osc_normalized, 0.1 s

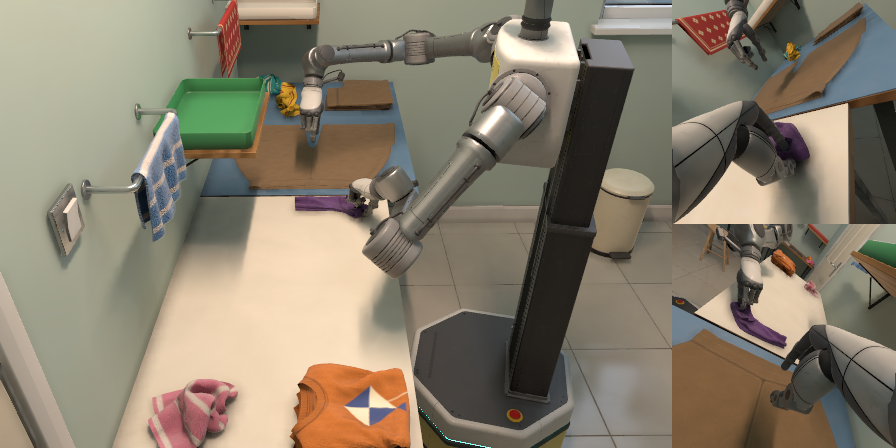R 657 -230 144, 0 1 -100, -8 100 1, 22, tips 14 24 134, 16 78 136, 7 47 80, -11 43 72. L 453 -12 20, 19 -15 -97, -75 62 -24, 6, tips 16 -35 133, 17 -67 134, 6 -47 78, -11 -43 69. Base. Camera 166 1436 984, 20 -80 -57, -97 -24 -1

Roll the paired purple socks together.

[0.000, 0.000, 0.000, 0.000, 0.000, 0.000, 0.58, 0.000, 0.000, 0.000, 0.000, 0.000, 0.000, 0.000, 0.000, 0.000, 0.000, 0.000, 0.000, 0.002, -0.002, -0.001, 0.000, 0.000, 0.000, 0.99, 0.000, 0.000, 0.000, 0.000, 0.000, 0.000, 0.001, 0.000, -0.012, 0.000, 0.000, -0.011, 0.000, 0.000, 0.000]
